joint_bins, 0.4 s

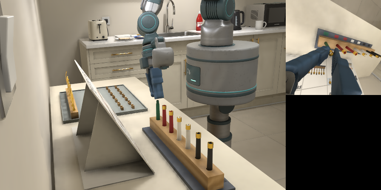R joints -30 41 113 47 23 -14, 460 332 144, -1 33 -94, -1 94 33, 12. Torso joints 275. Base. Camera 785 1216 444, -28 -91 -30, -95 30 -4

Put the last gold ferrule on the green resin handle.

128 136 126 138 124 117 0 128 128 128 128
